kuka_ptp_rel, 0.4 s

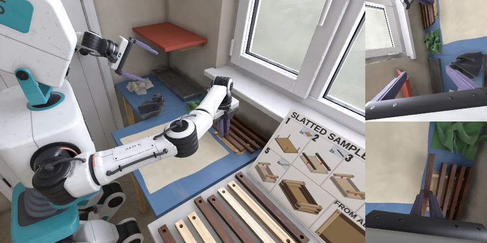R joints 97 15 -96 48 -88 84 -57, 657 -156 820, 16 -1 -99, 99 1 16, 17. L joints 118 56 -80 134 -109 91 -14, 478 201 1047, 82 0 -57, -57 0 -82, 128. Torso joints 204. Base. Camera 147 -648 1452, 40 66 -63, 85 -52 -1

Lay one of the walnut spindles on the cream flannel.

R: PTP_REL {A1 1.24, A2 3.30, A3 0.20, A4 16.28, A5 0.00, A6 0.84, A7 12.94}
R: GRIP(0.0)
